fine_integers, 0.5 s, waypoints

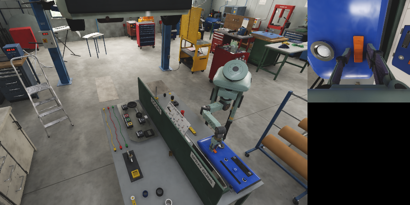R 843 29 95, 0 -1 -100, 79 -62 0, 44. Base. Camera 1938 -22 1317, -71 -38 -59, -48 88 0
84344,2876,9504,28195,13677,-86,4408,0,0,0

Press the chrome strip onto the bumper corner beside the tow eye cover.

83727,-4427,27650,25367,14003,4563,4412,-20,-7,1
